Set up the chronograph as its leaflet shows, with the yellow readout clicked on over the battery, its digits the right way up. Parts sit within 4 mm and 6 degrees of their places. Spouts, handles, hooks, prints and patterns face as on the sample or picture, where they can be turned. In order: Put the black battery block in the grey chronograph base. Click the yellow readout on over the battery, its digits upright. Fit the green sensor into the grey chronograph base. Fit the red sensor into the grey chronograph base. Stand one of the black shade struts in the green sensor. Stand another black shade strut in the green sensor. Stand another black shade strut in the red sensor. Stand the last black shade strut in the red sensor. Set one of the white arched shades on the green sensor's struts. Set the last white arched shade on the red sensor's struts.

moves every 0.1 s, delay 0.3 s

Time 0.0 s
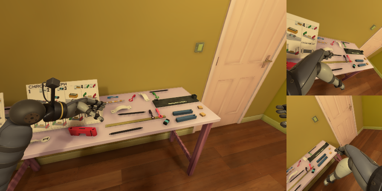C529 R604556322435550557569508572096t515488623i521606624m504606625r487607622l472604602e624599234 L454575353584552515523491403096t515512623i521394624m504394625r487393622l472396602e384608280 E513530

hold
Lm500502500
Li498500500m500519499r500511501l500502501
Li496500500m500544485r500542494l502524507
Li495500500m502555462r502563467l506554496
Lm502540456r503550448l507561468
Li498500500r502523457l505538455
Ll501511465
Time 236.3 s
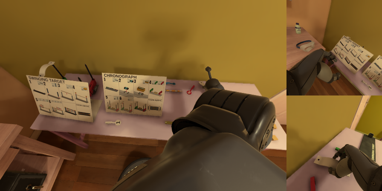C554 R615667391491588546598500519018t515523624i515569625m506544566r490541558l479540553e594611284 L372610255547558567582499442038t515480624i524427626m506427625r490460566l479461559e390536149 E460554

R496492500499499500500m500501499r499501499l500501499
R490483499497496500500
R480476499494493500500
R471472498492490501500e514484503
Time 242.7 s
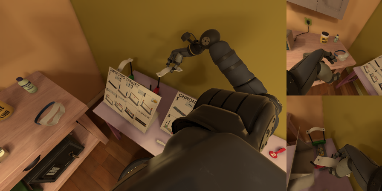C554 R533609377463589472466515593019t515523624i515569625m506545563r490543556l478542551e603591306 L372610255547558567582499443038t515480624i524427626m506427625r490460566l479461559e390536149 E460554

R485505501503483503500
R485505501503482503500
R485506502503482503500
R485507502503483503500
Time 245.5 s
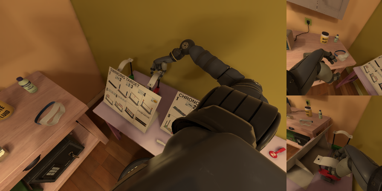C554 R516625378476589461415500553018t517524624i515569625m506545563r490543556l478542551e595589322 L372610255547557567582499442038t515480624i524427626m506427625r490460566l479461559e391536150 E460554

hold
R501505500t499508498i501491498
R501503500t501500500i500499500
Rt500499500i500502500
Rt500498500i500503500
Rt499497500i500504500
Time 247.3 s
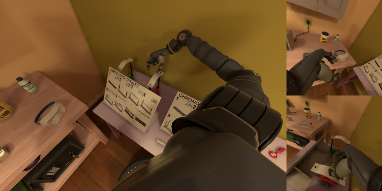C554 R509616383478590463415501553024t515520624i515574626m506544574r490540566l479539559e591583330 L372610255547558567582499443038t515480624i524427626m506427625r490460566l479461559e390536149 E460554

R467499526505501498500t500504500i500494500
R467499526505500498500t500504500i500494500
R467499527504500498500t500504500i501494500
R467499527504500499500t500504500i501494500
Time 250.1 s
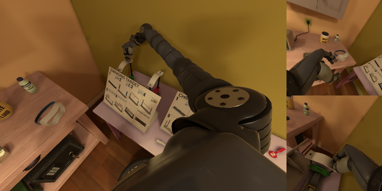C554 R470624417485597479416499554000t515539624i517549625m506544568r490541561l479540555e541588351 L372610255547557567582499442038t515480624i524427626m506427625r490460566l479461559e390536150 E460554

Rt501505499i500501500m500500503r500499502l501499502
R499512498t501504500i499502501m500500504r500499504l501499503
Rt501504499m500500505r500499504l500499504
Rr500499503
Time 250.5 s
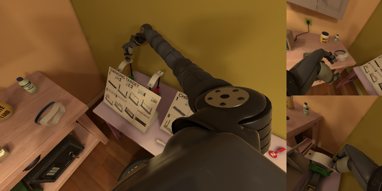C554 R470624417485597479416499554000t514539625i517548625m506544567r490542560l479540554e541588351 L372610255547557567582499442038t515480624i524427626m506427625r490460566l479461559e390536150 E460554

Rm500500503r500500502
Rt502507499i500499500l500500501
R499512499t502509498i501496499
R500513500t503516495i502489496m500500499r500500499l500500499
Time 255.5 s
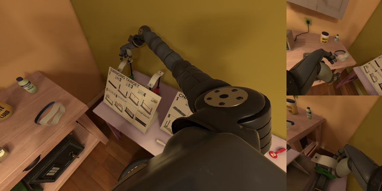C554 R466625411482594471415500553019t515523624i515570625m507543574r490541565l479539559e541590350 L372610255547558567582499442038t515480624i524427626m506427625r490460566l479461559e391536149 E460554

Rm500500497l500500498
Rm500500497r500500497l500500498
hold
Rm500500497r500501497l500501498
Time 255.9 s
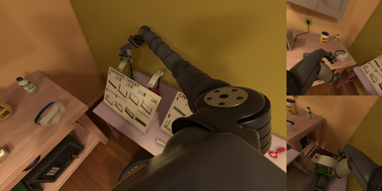C554 R466625411482594471415500553018t515524624i515569625m507544569r490541561l479540555e541590349 L372610255547558567582499442038t515480624i524427626m506427625r490460566l479461559e391536149 E460554

R501500501
R502501502
R502501502m500501498r499501499l500501499
hold
hold
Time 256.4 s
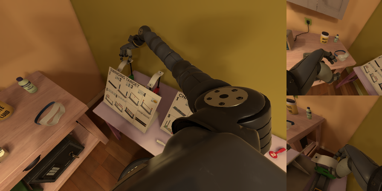C554 R466625411482594471415500553018t515524624i515569625m507544565r491541557l479541552e541590350 L372610255547558567582499442038t515480624i524427626m506427625r490460566l479461559e391536149 E460554

Rm500501499r500501499
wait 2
R501504500
R501506500
hold
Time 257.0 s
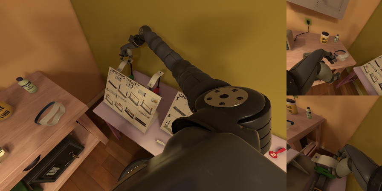C554 R467625412482594471415500553018t515524624i515569625m507545563r490543556l478542551e540590350 L372610255547558567582499442038t515480624i524427626m506427625r490460566l479461559e391536149 E460554

Rt500509498i502491498
R500505500t500503500i501497500
Rt500499500i500501500
Rt500498500i499502500
Rt499497500i499503500
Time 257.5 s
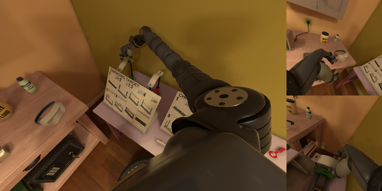C554 R467625412482594472415500553018t516524624i515569625m507545563r490543556l478542551e540590350 L372610255547558567582499442038t515480624i524427626m506427625r490460566l479461559e390536150 E460554

Rt500496500i500504500
Rt499495500i500505500m500499505r500500503l500499502
Rt500496500m500498507r500499504l500498505
Ri500503500m500498507r500498507l500499504
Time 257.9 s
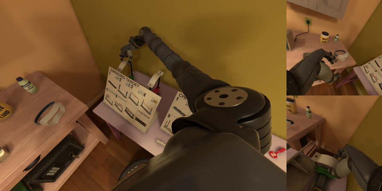C554 R467626412482594471415500553022t516522624i515572625m507545563r490543556l478542551e540590349 L372610255547558567582499443038t515480624i524427626m506427625r490460566l479461559e391536149 E460554

Rt500498500m500500506
Rm500500505r500501503l500500502
Rr500500502
Rr500500502
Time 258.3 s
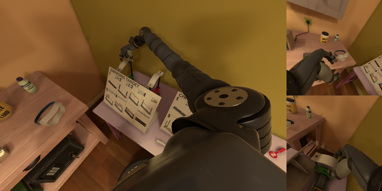C554 R467626412482594471415500553028t515517624i515577625m507543569r490541561l478540555e540590349 L372610255547558567582499442038t515480624i524427626m506427625r490460566l479461559e390536149 E460554

Rl501500502
Rr500499501
hold
R501499500l500499501
R501493500
R500486500
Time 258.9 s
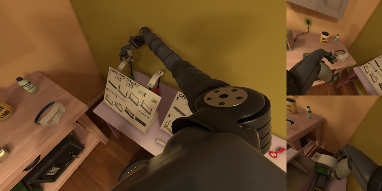C554 R467626412482594471415500553030t515516624i515578625m507543574r490540566l479540559e540590349 L372610255547558567582499443038t515480624i524427626m506427625r490460566l479461559e391536149 E460554

R500482500
R500483500
R500490500
R500496500
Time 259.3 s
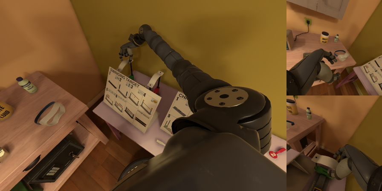C554 R467622412482594471415500553030t515516624i515578625m507543574r490540566l478539560e541589350 L372610255547558567582499442038t515480624i524427626m506427625r490460566l479461559e390536149 E460554

hold
hold
hold
R502494497499501503500t500491500i501509500
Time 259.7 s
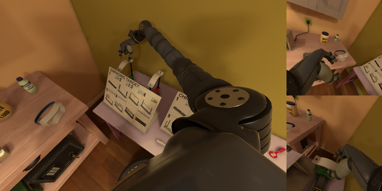C554 R467618412482594471415500553030t515516624i515578625m507543574r490540566l478539560e541588351 L372610255547558567582499442038t515480624i524427626m506427625r490460566l479461559e391536149 E460554

R506490492497502506500t500483500i501517500
R518494482495504508500t500483500i500517500e535511490
R528498472494506510500
R536500466495505510500
R539500463495504508500
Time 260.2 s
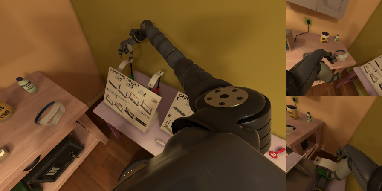C554 R468616410478593470416498555042t515508624i515586625m507543574r490540566l478539560e544589350 L372610255547558567582499442038t515480624i524427626m506427625r490460566l479461559e391536149 E460554

R539499463496503505500
R538498463497503503500
R538497463497502502500
R538496464497501501500e539497465
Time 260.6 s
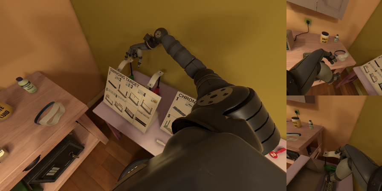C554 R482615396463586466422491562058t515497624i515596625m507543574r490540566l478539560e568595339 L372610255547558567582499442038t515480624i524427626m506427625r490460566l479461559e390536149 E460554

R539495465498501500500e528509461
R540496465498501499500e524513458
R541495465
R540494465499500498500
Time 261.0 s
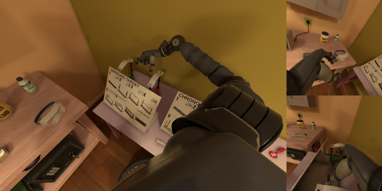C554 R498614380459584464424491565058t515497624i515596625m507543574r490540566l478539560e590592325 L372610255547558567582499442038t515480624i524427626m506427625r490460566l479461559e390536149 E460554

R540494465499501497500
R541493466499501497500
R541492466500500497500
R540492466500500497500
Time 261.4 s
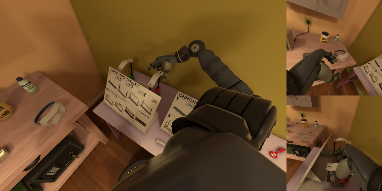C554 R516611364459584464425492566058t515497624i515597625m507543574r490540566l478539560e599597306 L372610255547558567582499442038t515480624i524427626m506427625r490460566l479461559e390536149 E460554

R540492466500500496500
R540492467500499496500
R537492470500499497500
R532493474499500497500
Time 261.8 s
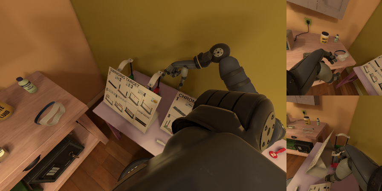C554 R533608349462586465426495567058t515497624i515597625m507543574r490540566l478539560e603601287 L372610255547558567582499442038t515480624i524427626m506427625r490460566l479461559e390536149 E460554

R523495481499500498500
R514497489
R507499496500499499500e502496494
R503500499
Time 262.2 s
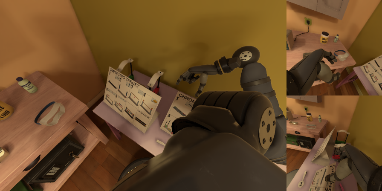C554 R549604336467588466426498567058t515497624i515597625m507543574r490540566l478539560e604600272 L372610255547558567582499442038t515480624i524427626m506427625r490460566l479461559e390536149 E460554

hold
hold
hold
hold
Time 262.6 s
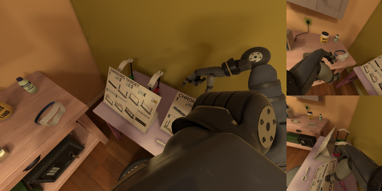C554 R553603333468588466426500567058t515497624i515597625m507543574r490540566l478539560e604599268 L372610255547558567582499442038t515480624i524427626m506427625r490460566l479461559e390536149 E460554

hold
hold
hold
hold
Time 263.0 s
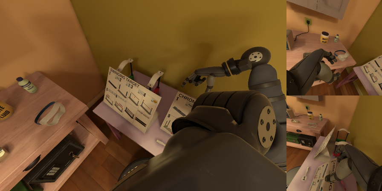C554 R553603333468588465426500567058t515497624i515597625m507543574r490540566l478539560e604599268 L372610255547558567582499442038t515480624i524427626m506427625r490460566l479461559e390536149 E460554

hold
hold
hold
hold
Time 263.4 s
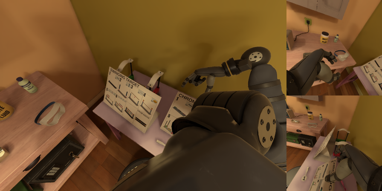C554 R553603333468588465426500567058t515497624i515597625m507543574r490540566l478539560e604599268 L372610255547558567582499442038t515480624i524427626m506427625r490460566l479461559e390536149 E460554

done
